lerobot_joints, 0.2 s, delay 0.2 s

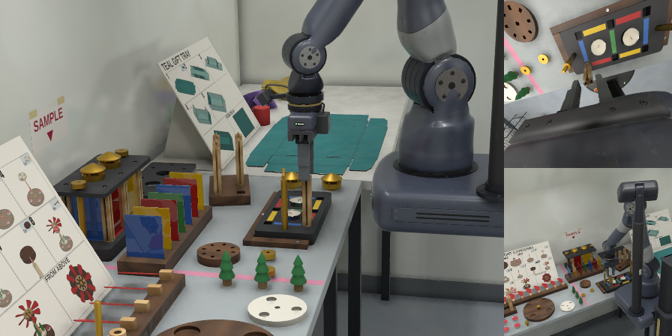R joints -26 19 125 0 37 26, 297 115 135, -1 0 -100, 0 -100 0, 30. Torso joints 536. Base. Camera 36 1616 620, 23 -93 -30, -97 -23 -3
{"j1.pos": -25.8, "j2.pos": 18.6, "j3.pos": 124.7, "j4.pos": 0.0, "j5.pos": 37.0, "j6.pos": 26.0, "grip.pos": 28, "t1.pos": 535.9, "forward.pos": 0.0, "left.pos": 0.0, "turn_left.pos": 0.0}

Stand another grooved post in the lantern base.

{"j1.pos": -16.8, "j2.pos": 18.4, "j3.pos": 118.7, "j4.pos": -0.1, "j5.pos": 43.2, "j6.pos": 14.2, "grip.pos": 28, "t1.pos": 535.9, "forward.pos": 0.0, "left.pos": 0.2, "turn_left.pos": 0.0}
